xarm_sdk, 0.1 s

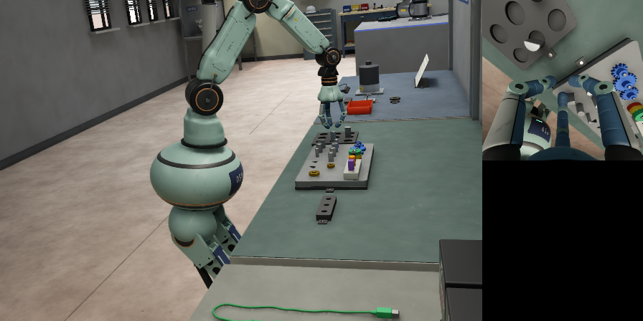R 385 225 80, -1 -1 -100, 37 -93 1, 24, tips 0 -21 146, 17 10 146, -17 10 146. Base. Camera 627 -1763 572, -28 92 -29, 96 26 -11
arm.set_servo_cartesian([384.7, 225.4, 79.7, 179.6, 0.7, 21.9])
arm.set_gripper_position(146)
arm.move_thumb(0.0, -20.6, 146.1)
arm.move_index(17.3, 9.6, 146.1)
arm.move_middle(-17.5, 10.3, 146.1)
base.move(0.0, 0.0, 0.0)

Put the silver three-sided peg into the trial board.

arm.set_servo_cartesian([395.9, 257.8, 76.7, 179.8, 0.5, 30.6])
arm.set_gripper_position(160)
arm.move_thumb(0.0, -21.1, 146.4)
arm.move_index(18.9, 10.3, 146.7)
arm.move_middle(-18.5, 11.1, 146.6)
base.move(0.0, -0.1, 0.0)
